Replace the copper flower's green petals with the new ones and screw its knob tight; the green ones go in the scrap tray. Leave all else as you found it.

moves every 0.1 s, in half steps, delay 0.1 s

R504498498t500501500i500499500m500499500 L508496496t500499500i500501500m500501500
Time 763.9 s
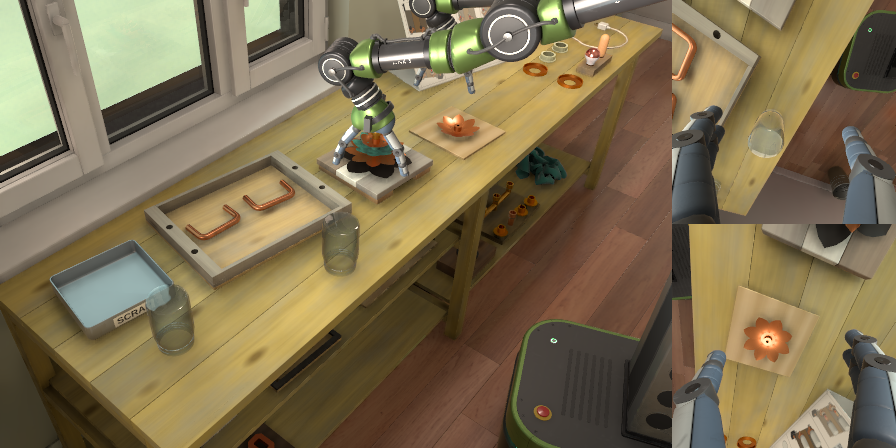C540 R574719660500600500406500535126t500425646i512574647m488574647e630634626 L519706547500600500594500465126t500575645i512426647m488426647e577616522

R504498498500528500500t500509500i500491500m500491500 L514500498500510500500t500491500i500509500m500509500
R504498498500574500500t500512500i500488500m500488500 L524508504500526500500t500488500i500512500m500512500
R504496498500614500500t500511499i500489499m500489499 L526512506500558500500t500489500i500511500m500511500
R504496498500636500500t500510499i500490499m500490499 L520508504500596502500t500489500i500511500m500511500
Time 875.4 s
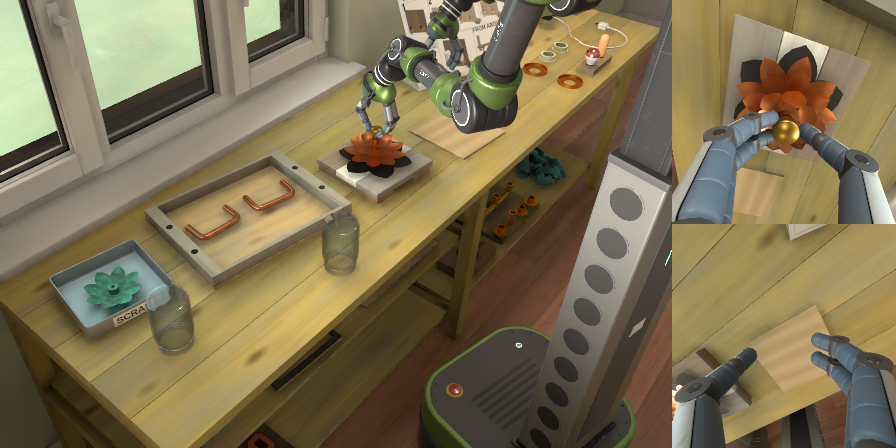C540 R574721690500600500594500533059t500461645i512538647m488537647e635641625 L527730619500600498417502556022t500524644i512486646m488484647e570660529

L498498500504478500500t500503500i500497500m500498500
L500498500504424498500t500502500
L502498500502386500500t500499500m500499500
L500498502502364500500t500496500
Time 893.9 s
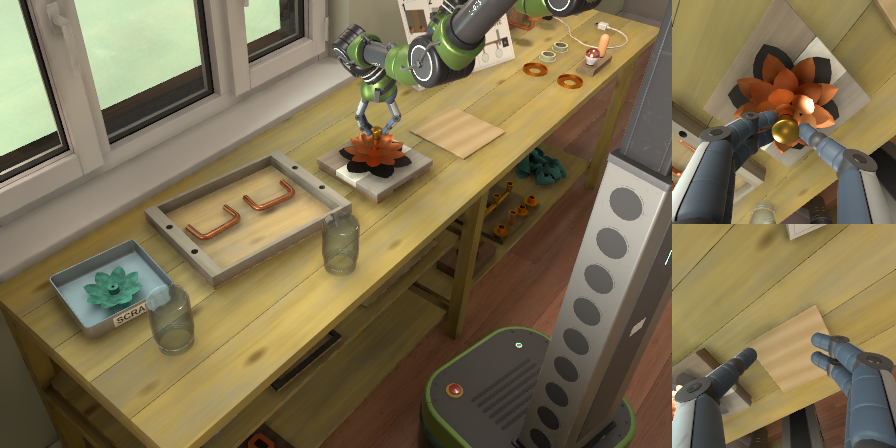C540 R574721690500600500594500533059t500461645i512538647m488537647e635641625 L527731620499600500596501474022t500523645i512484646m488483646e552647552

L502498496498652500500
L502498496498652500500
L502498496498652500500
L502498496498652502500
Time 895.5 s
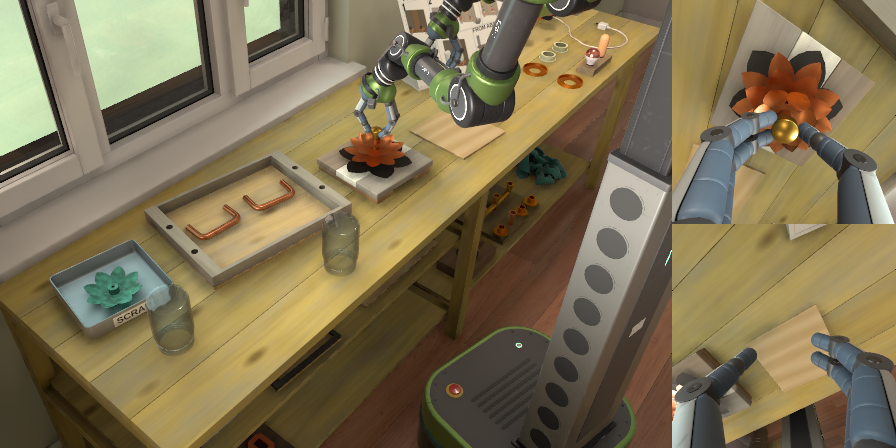C540 R574721690500600500594500533059t500461645i512538647m488537647e635641625 L527731620502600498410502544022t500523645i512484646m488483646e570659533

L498498500504572504500t500501500i500499500m500499500
L498498500504512502500t500503500i500497500m500498500
L500498500502458500500t500503500i500497500m500497500
L500498500500408500500
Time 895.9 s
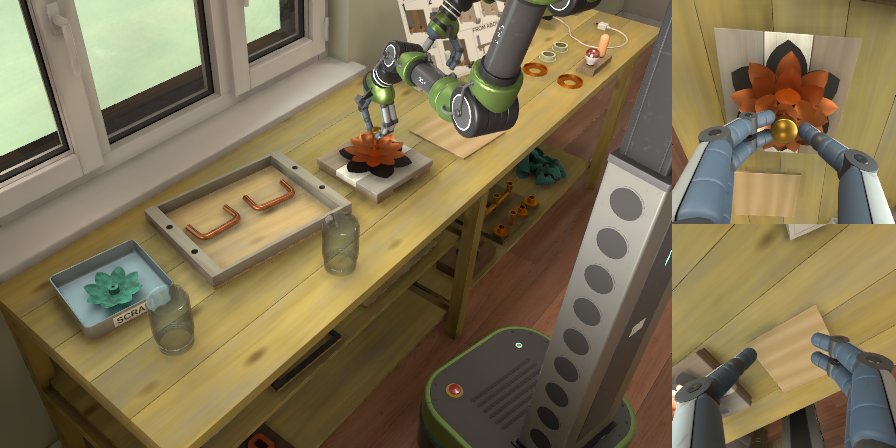C540 R574721690500600500594500533059t500461645i512538647m488537647e635641625 L527731620500600500430500572026t500525645i512482647m488481646e570661528

L500498500500376500500t500499500
L500498500500358502500i500496500m500496500
L498496500500352504500
L498496500500350504500
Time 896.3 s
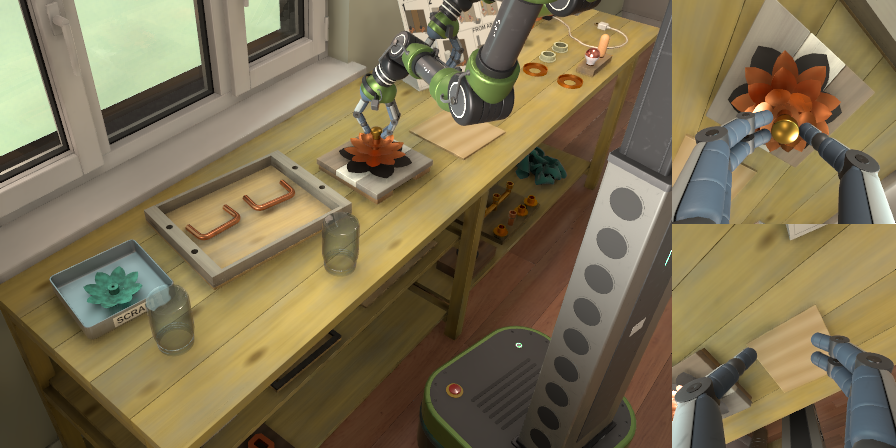C540 R574721690500600500594500533059t500461645i512538647m488537647e635641625 L527731620502600500401502515029t500525645i512479647m488478647e570659535

L498496500500348504500
L498496500500348502500i500499500
L498496498498348502500t500500501
L498496496498348500500
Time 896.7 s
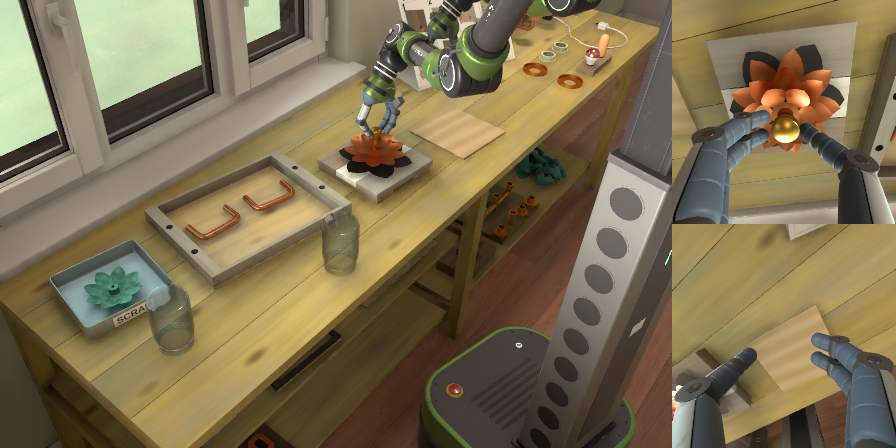C540 R574721690500600500594500533059t500461645i512538647m488537647e635641625 L527731621501600501423501437031t500525645i512476647m488476647e566652549

L498494494496350500500
L500494494496350500500
L498494494498350500500
L500496494498348500500
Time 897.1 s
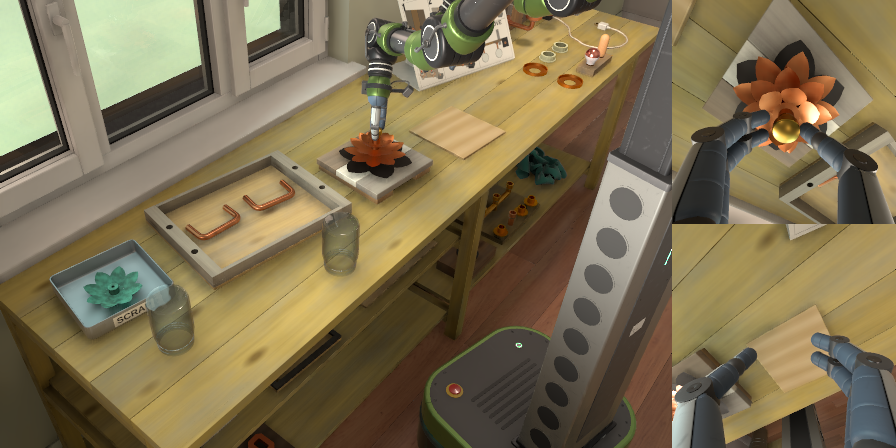C540 R574721690500600500594500533059t500461645i512538647m488537647e635642625 L527731621500600501494501400032t500525646i512476647m488476647e558642562

L500496494498348500500t500499499
L500496496500348498500
L500496496500350498500
L502496496500350498500
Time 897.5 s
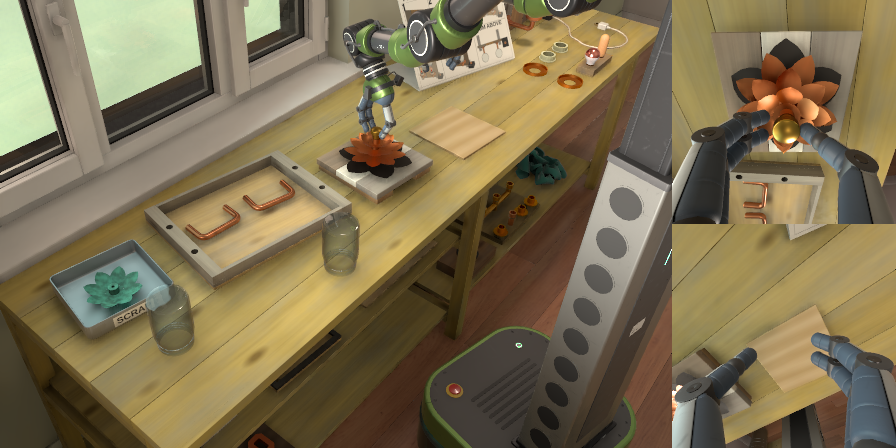C540 R574721690500600500594500533059t500461645i512538647m488537647e635642624 L527731621499600500570501429032t500525645i512476647m488476647e551640562

L502496496500348498500
L502496494502348498500
L502496494502348498500
L504496496502348498500
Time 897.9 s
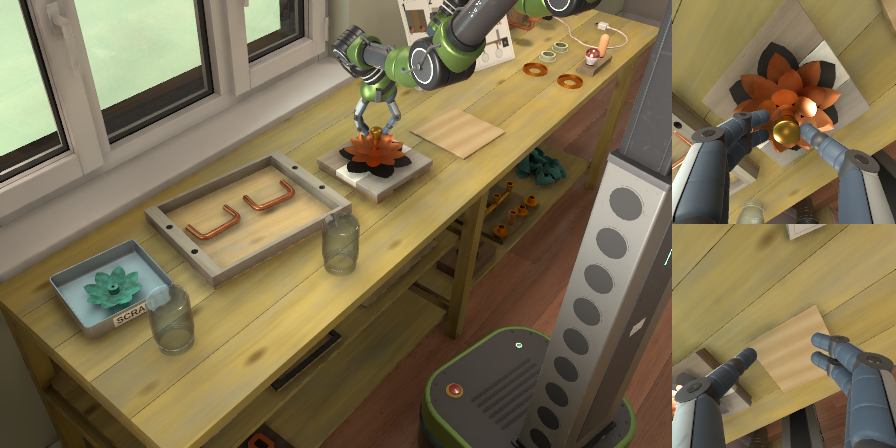C540 R574721690500600500594500533059t500461645i512538647m488537647e635642625 L526731620498600500600502504032t500525645i512476647m488476647e552648551

L504498496502348498500
L504498496502350498500
L504498496502350498500
L504498498504352500500
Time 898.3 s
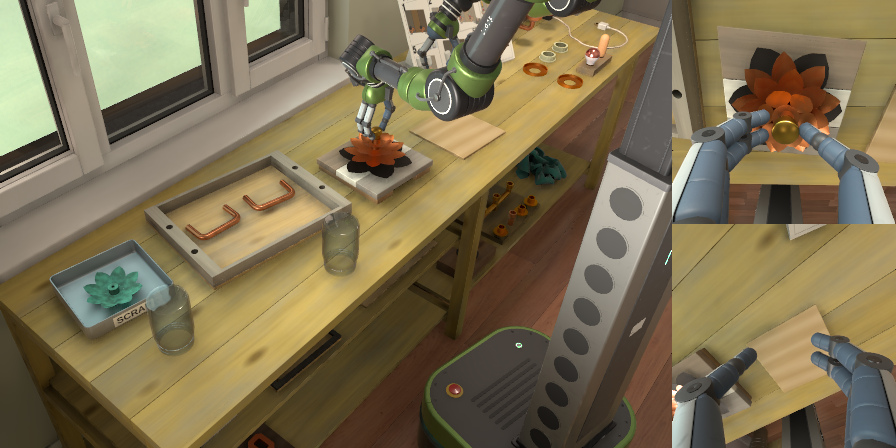C540 R574721690500600500594500533059t500461645i512538647m488537647e635641625 L527731620499600498564502577032t500525645i512476647m488476647e560656537

L504496500504360500500t500501500i500505500m500505500
L504496502504384500500
L502496502504412500500i500505500m500505500
L502498502504448502500i500506500m500505500
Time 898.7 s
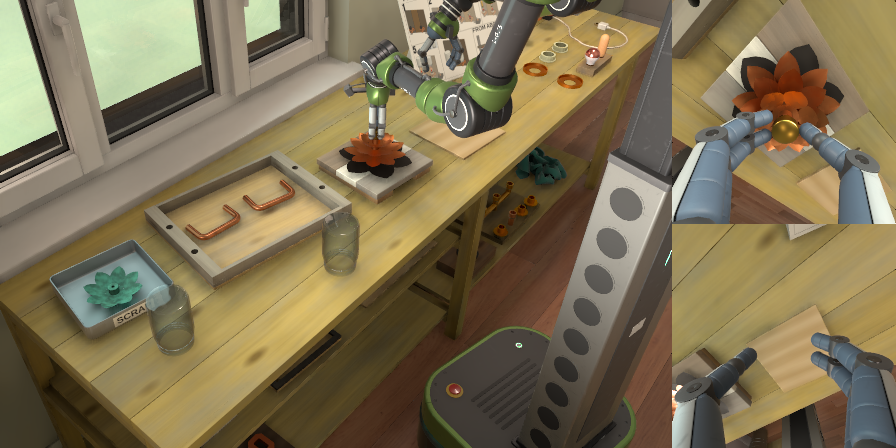C540 R574721690500600500594500533059t500461645i512538647m488537647e635641625 L527731620500600499496501600029t500526645i512480647m488480647e567660528

Li500505500m500505500
L502498500502490502500i500506500m500501500
Lt500498500i500502499m500502499
Lt500495499i500504498m500505498
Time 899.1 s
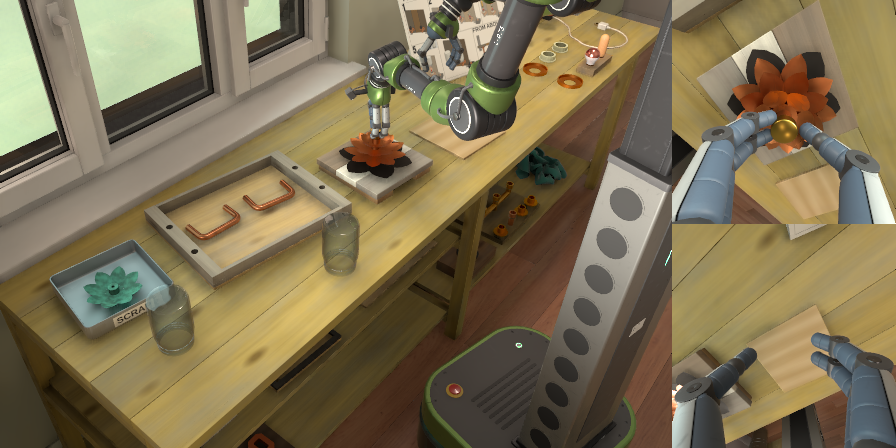C540 R574721690500600500594500533059t500461645i512538647m488537647e635641625 L527731620500600500480500598027t500526645i512483647m488481647e569661526

hold
Lt500496499i500505498m500506498
L500498500500506500500t500496499
L500498500500530500500i500506498m500506498
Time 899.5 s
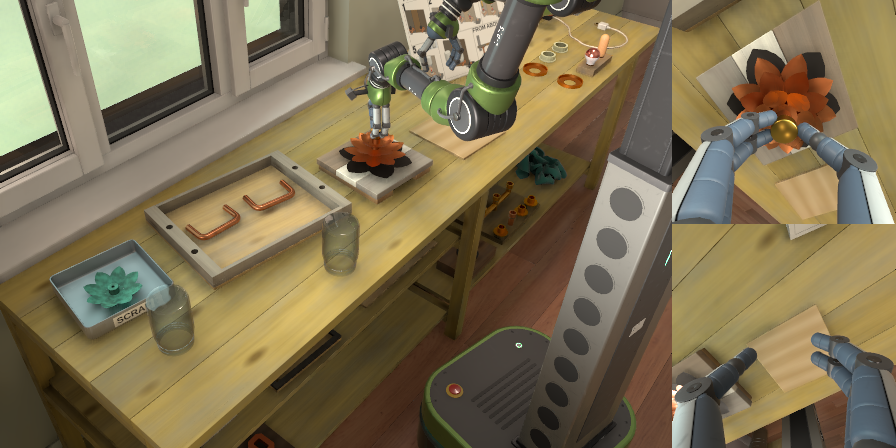C540 R574721690500600500594500533059t500461645i512538647m488537647e635641625 L527731620499600500479500598023t500523645i512484647m488482647e569661526

L500498500500562498500
L500498500500598498500
L500498500500624498500
L502498500502640498500t500497499i500504499m500504499
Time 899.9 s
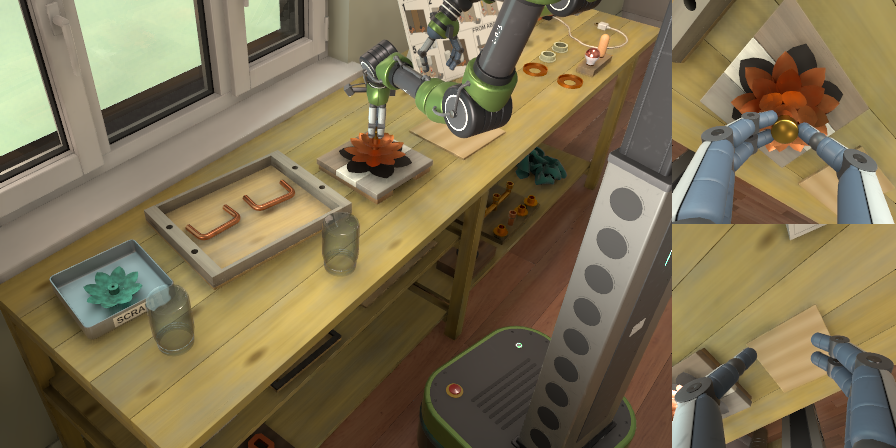C540 R574721690500600500594500533059t500461645i512538647m488537647e635641625 L527731620500600499514501599022t500523645i512485646m488483646e567660528

L502498500502648498500i500504499m500504499
L502498500502652498500
L502498500502652498500
L502498500502652498500
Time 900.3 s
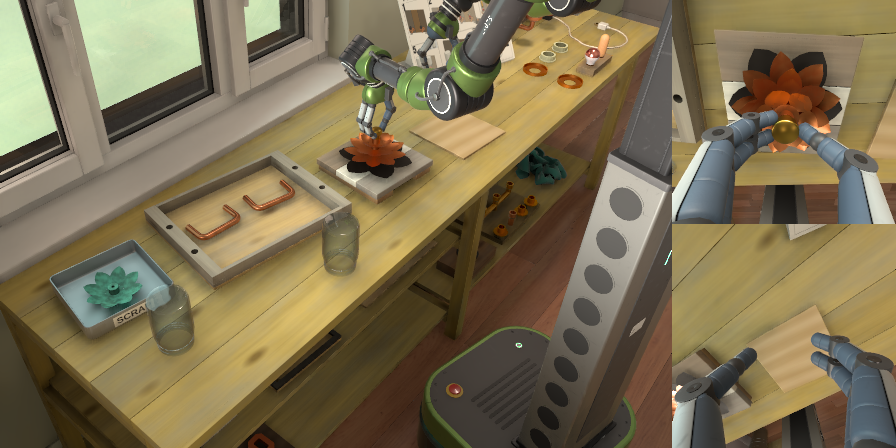C540 R574721690500600500594500533059t500461645i512538647m488537647e635641625 L527731620499600499581501558022t500523645i512485646m488483646e559656537

L502496500500652496500t500495499
L502496498500650496500
L502496498498650498500
L502496498498650498500
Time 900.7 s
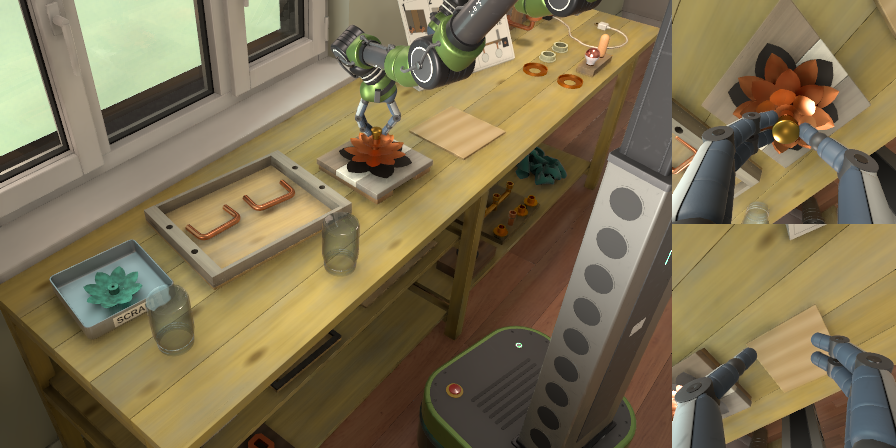C540 R574721690500600500594500533059t500461645i512538647m488537647e635641625 L527731620499600501598501479022t500524645i512485646m488484646e552648551

L502496498498652500500
L502496496498652500500
L502496496498652500500
L500496496498650500500
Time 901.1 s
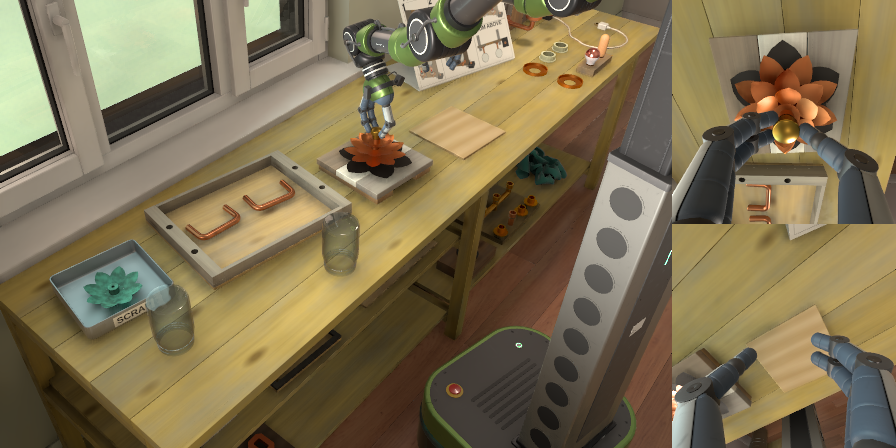C540 R574721690500600500594500533059t500461645i512538647m488537647e635642625 L527731621500600501551501414022t500524645i512485646m488484646e551639563

L500496496498650500500
L500498496500650500500
L498498496500652502500
L498496496500652502500
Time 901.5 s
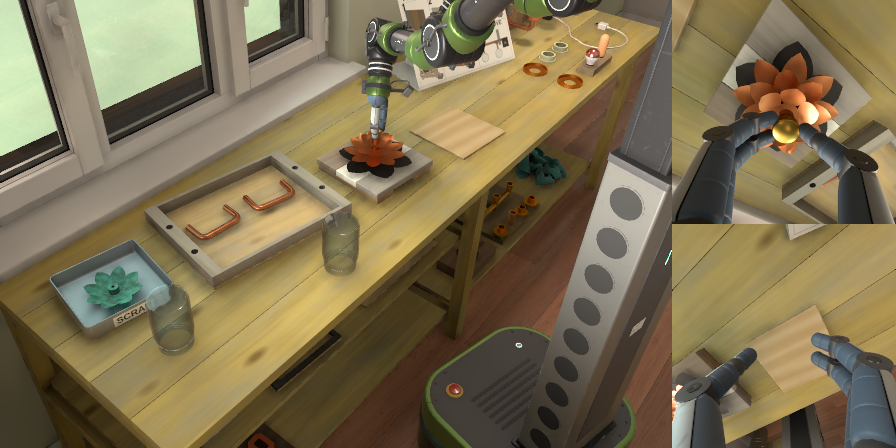C540 R574721690500600500594500533059t500461645i512538647m488537647e635642625 L527731621501600500481501402022t500524645i512485647m488484646e558642562

L498496496500648502500
L498496496500636502500
L500498496500620502500i500507498
L500498496500598504500
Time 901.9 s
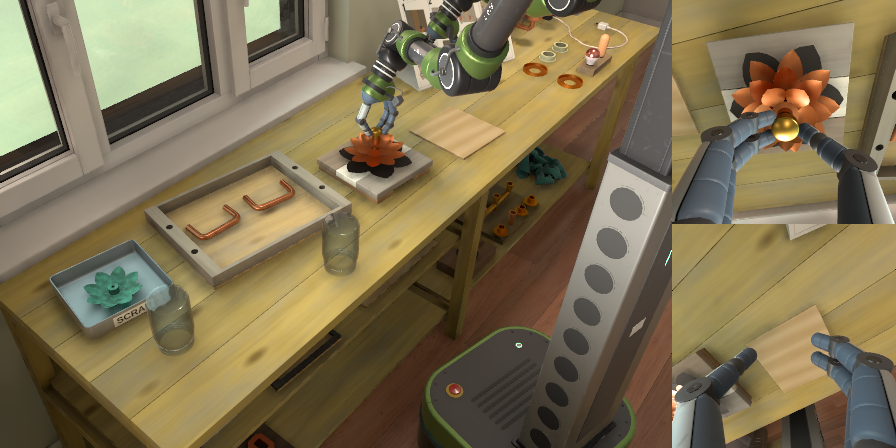C540 R574721690500600500594500533059t500461645i512538647m488537647e635641625 L527731621501600500412501453022t500523645i512483647m488485646e565652550

L500498494500576502500i500509497m500501500
L500498494500548502500i500510496
hold
hold
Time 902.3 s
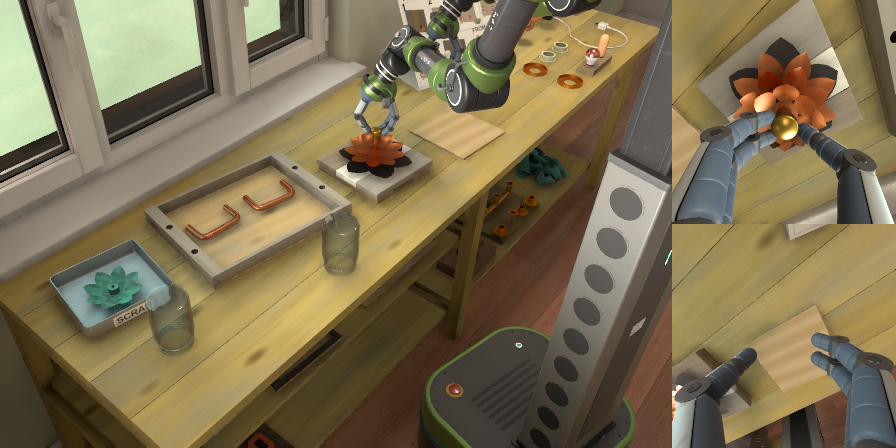C540 R574721690500600500594500533059t500461645i512538647m488537647e635641625 L527731621500600499400500491022t500522645i512482647m488485646e568656541

hold
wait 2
L500500492500498500500t500498500i500505499
L500500492500494500500t500501500i500499500m500499500
L500500490500482498500t500502500i500498500m500498500
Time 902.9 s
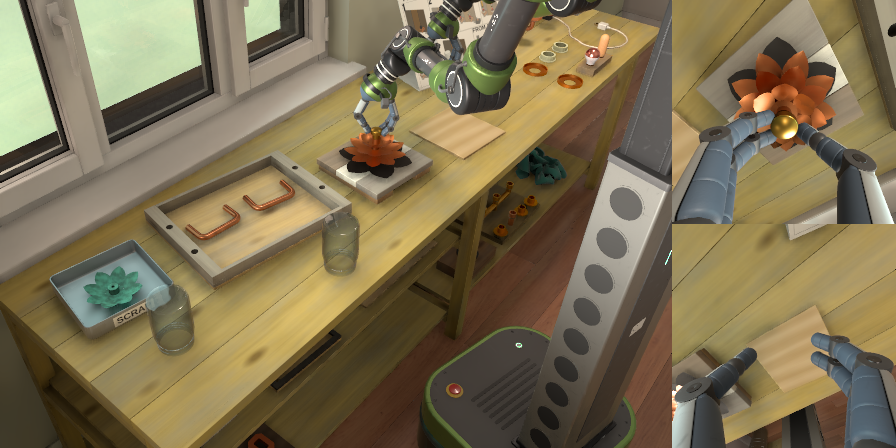C540 R574721690500600500594500533059t500461645i512538647m488537647e635641625 L527730621500600500400500494022t500522645i512481648m488485646e569656540

L500500488500472498500t500500501i500504498m500501500
L500502488500472498500t500496499i500508497m500504499
L500502490500480500500t500494498i500509497m500506498
L500502490500488500500i500508498
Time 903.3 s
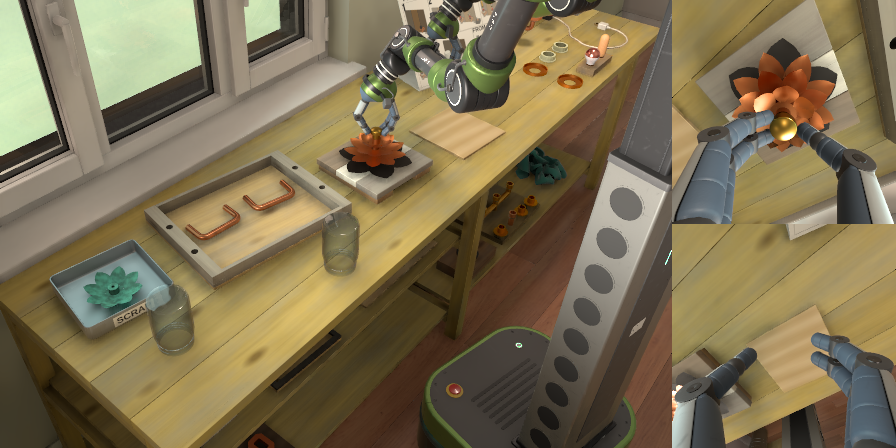C540 R574721690500600500594500533059t500461645i512538647m488537647e635641625 L527730620500600500401500483023t500522645i512481647m488483647e568656542

Lt500496499m500507498
hold
hold
L500502492500500498500t500493498i500509497m500509497
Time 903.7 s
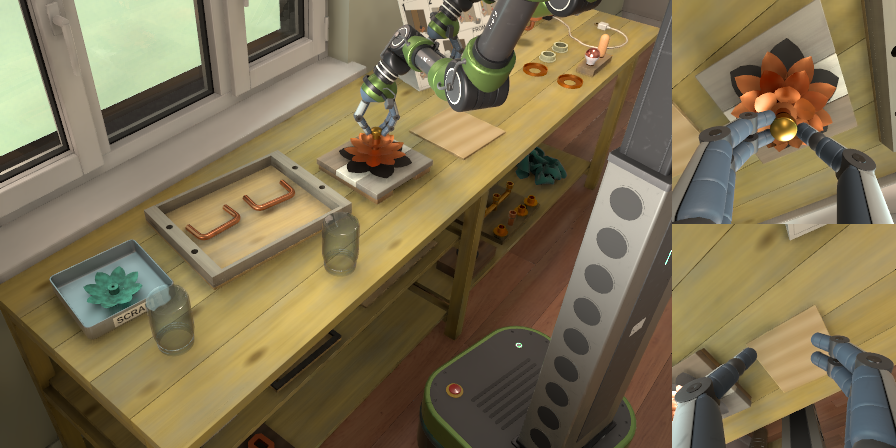C540 R574721690500600500594500533059t500461645i512538647m488537647e635642625 L527730620499600500402500479022t500521645i512482647m488483646e568656542

L500502492500502498500t500483494i500516494m500516494
L500504492498508498500t500474488i500524490m500524490
L500504492498512500500t500472486i500525489m500525489
L500504492498522500500i500525489
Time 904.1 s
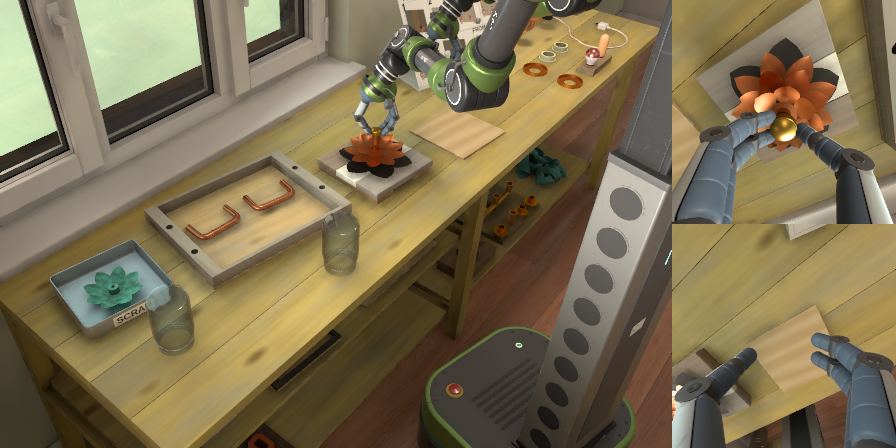C540 R574721690500600500594500533059t500461645i512538647m488537647e635642625 L527731620500600500402500482019t500520644i512483647m488484646e568656542

L500504492500530500500t500474487
L500504492500536500500
L500504492500540500500
L500504492500542500500
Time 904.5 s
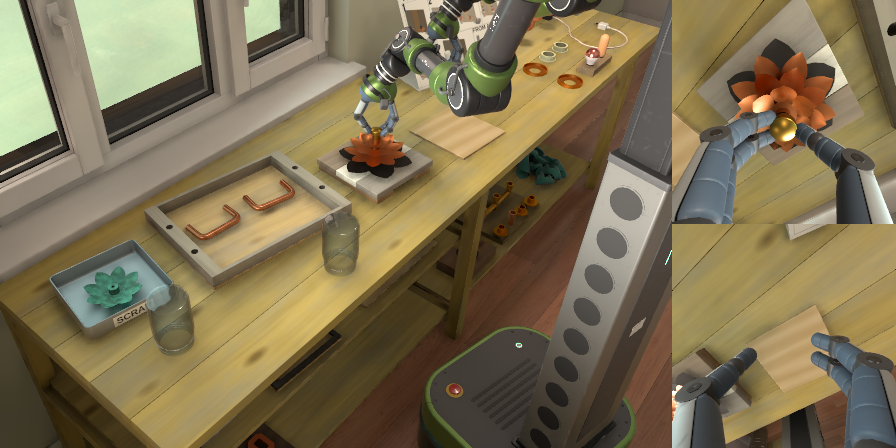C540 R574721690500600500594500533059t500461645i512538647m488537647e635641625 L527731620500600500400500498019t500519644i512483647m488484646e569657539

L500504492500542500500
L500504492500542500500
L500504492500542500500
L500504492500542500500
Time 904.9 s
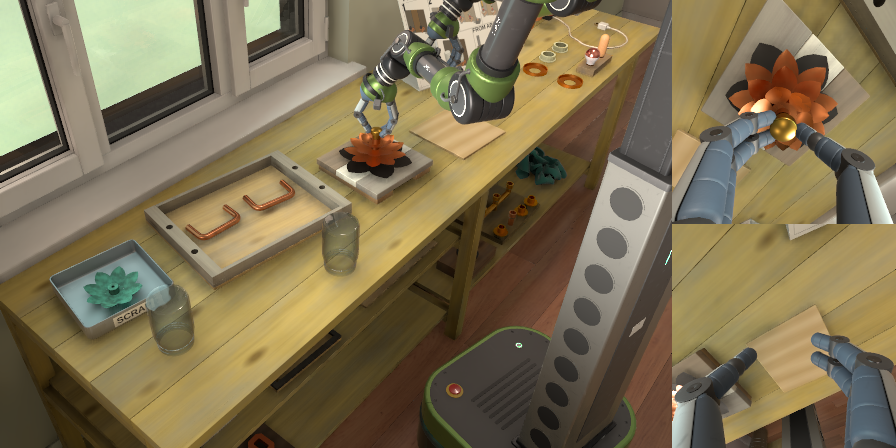C540 R574721690500600500594500533059t500461645i512538647m488537647e635641625 L527731620500600500402500521019t500519644i512483647m488484646e570658535

L500506492500540500500
L500506492500528500500
hold
hold
